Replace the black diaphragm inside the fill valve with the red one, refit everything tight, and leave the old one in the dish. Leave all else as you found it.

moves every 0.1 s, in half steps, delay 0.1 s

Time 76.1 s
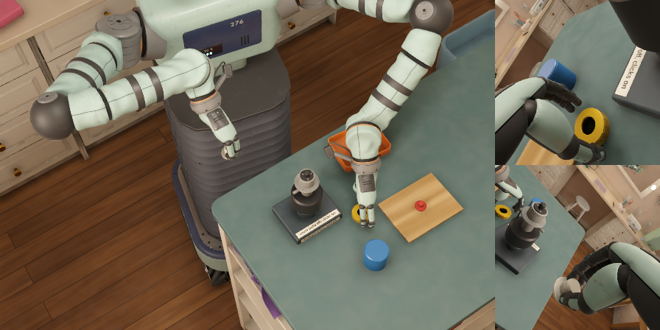C558 R470835470500600500550500413014t513526605i518553605m504551605e390785460 L543885457500600500486500599059t512497605i518426605m503425605e579797525

L486402503500492500500t500489500i500512500m500512500e487430516
L483398504500492500500t500489500i500512500m500512500e485432520
R497498501 L481400503500492500500t500490500i500505500m500505500e481438518
L484400502500490500500t500497500i500505500m500505500e480436522
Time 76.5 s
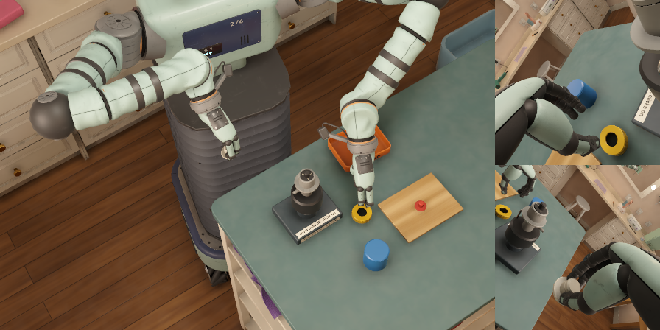C558 R470835470500600500550500413014t513526605i518553605m504551605e390785460 L541867457500600500481500598034t512485605i518438605m503438605e576783529

L483398504500490500500t500497500e478442521
L480400502501492498500i500503499
L466406503503490499500t501492498i500506499m500503499
L450418504502488501500t500499500i500501500m500501500
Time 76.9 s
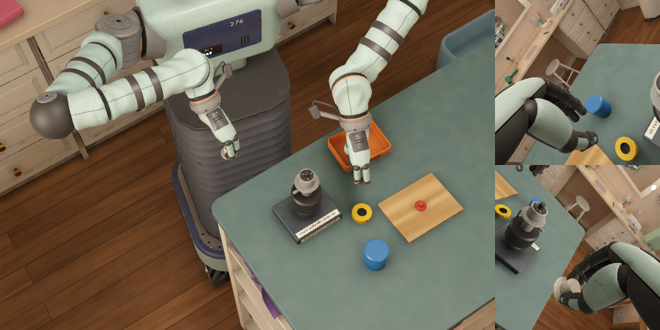C558 R470835470500600500550500413014t513526605i518553605m504551605e389785460 L536842457500600500473500596024t513480605i518444605m503443605e572770535

Rt502513496i499493498 L428444506500490500500t500499500i500499501
L412472507500490500500
L419494506500492500500
L434504506500494500500i500499500
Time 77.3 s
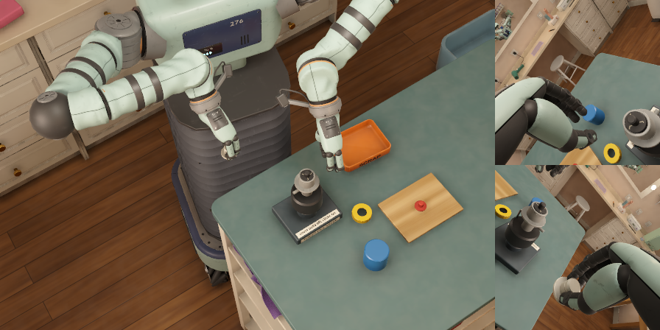C558 R469835470500600500550500413014t513526605i518553605m504551605e390785460 L520832458500600500466500594021t513478604i518444606m503443605e561760532

L461512505500494500500
L483518504
L497512503
hold
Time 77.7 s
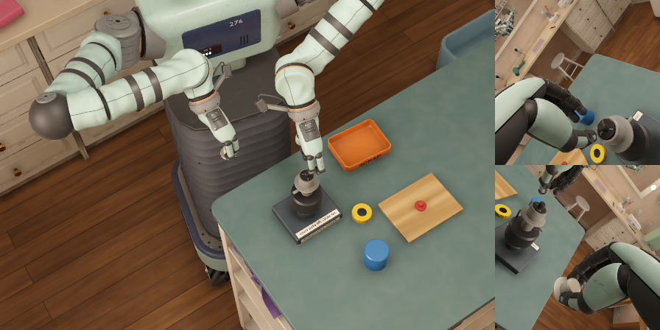C558 R469835470500600500550500413014t513526605i518553605m504551605e390785460 L513836459500600500462500593022t513478604i518443606m503443605e553758526

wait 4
L501498503
hold
L501498503
hold
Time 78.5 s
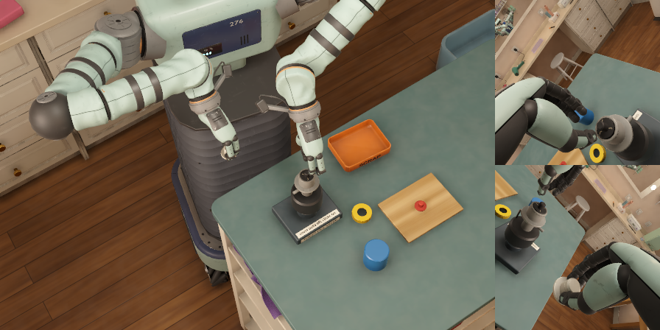C558 R469835470500600500550500413014t513526605i518553605m504551605e389785460 L513836459500600500463500593022t513478604i518443606m503443605e553758526

hold
L495506502
L493516501
L494524499500498500500
L494528499t500497500i500504500m500503500
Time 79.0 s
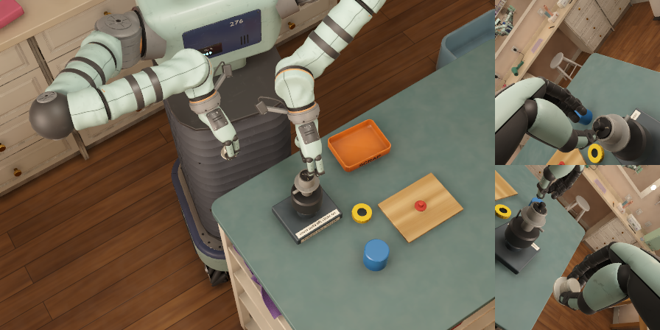C558 R469835470500600500550500413014t513526605i518553605m504551605e389785460 L512838459500600500463500593022t513478604i518443606m503443605e553759525

L496524500t500495500i500506500m500505500
L498516504i500506500m500505500
Lt500495500i500507500m500505500
Lt500496500i500507500m500505500
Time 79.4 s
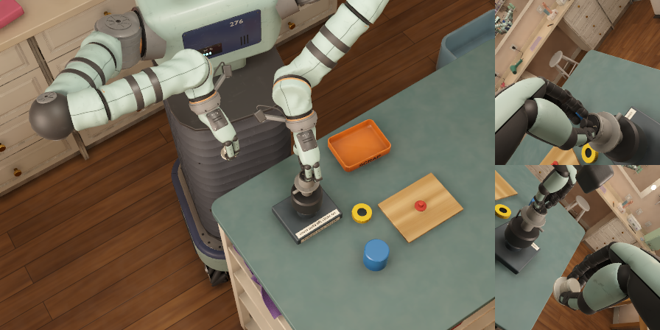C558 R469835470500600500550500413014t513526605i518553605m504551605e389785460 L511844458500600500462500592015t513475604i518447606m503447605e552761521

Lt500496500i500507500m500505500
Lt500501500i500502499m500506500
Lt500501500m500506500
Lt500497499i499506498m500501499
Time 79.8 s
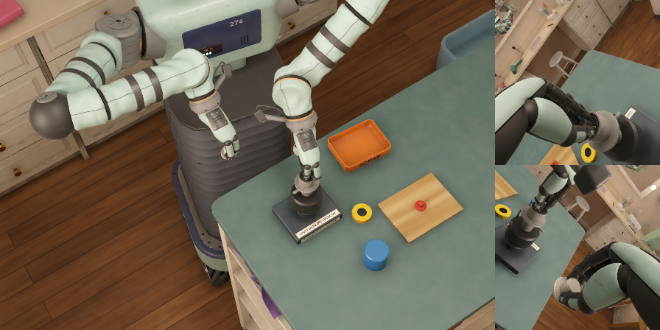C558 R469835470500600500550500413014t513526605i518553605m504551605e389785460 L511844458500600500462500592007t513472605i518452607m503452606e552761521

Lt501491498i499508498
Lt501492498i499507499
hold
Rt500512496 Lm500501500e528532490
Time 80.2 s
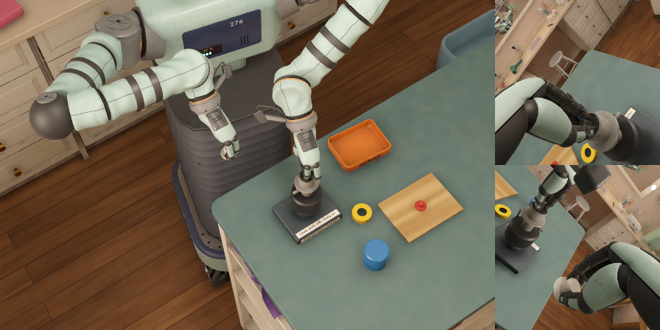C558 R469835470500600500550500413014t513526605i518553605m504551605e389785460 L511844458500600500462500592005t513472605i518453606m503454605e552761521

L499498502i499508497e556566483
Le563584481
Lm501502499e556594481
Lt501492498e547598481
